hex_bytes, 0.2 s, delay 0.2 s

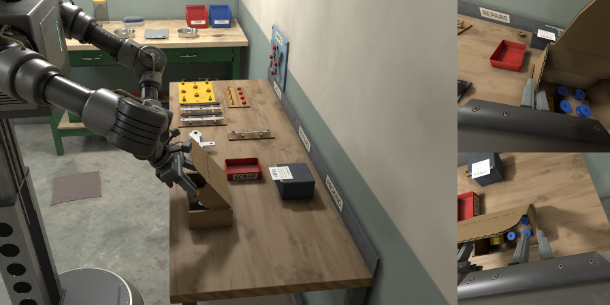R -100 741 1017, 57 82 8, 13 0 -99, 18. L -87 800 1217, 88 47 10, 11 1 -99, 2. Base. Camera 1742, 1 52 86, 100 -1 0

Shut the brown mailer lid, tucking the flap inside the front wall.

8AC8476787B65A49B6789800800800800800800FFB800800800
